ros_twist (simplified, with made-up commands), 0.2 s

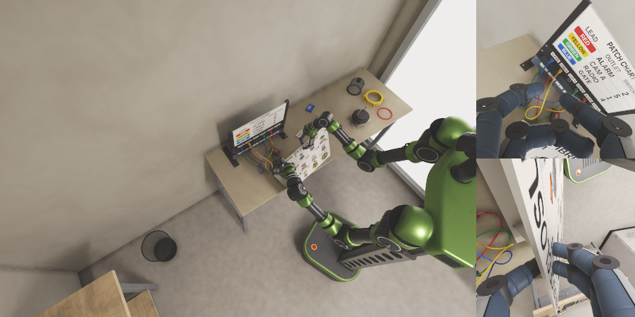R 584 -171 1105, -16 52 -84, -94 19 29, 0, tips 0 -12 144, 12 3 145, -12 1 144. L 661 95 1232, 81 -21 -54, 14 -83 54, 0, tips 0 13 146, 12 -21 146, -12 22 97. Base. Camera 420 683 2552, 29 -34 -89, -82 -58 -5

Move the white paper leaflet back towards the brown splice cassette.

right_twist: {linear: {x: 0.066, y: -0.019, z: -0.031}, angular: {x: -0.01, y: 0.00, z: -0.06}}
right_gripper: {position: 0.000}
right_thumb: {thumb_x: 0.000, thumb_y: 0.000, thumb_z: 0.000}
right_index: {index_x: 0.000, index_y: 0.000, index_z: 0.000}
right_middle: {middle_x: 0.000, middle_y: 0.005, middle_z: 0.003}
left_twist: {linear: {x: 0.000, y: 0.000, z: 0.000}, angular: {x: 0.00, y: 0.00, z: 0.00}}
left_gripper: {position: 0.000}
left_thumb: {thumb_x: 0.000, thumb_y: 0.000, thumb_z: 0.000}
left_index: {index_x: 0.000, index_y: 0.000, index_z: 0.000}
left_middle: {middle_x: 0.000, middle_y: 0.000, middle_z: 0.000}
cmd_vel: {linear: {x: 0.000, y: 0.000}, angular: {z: 0.00}}
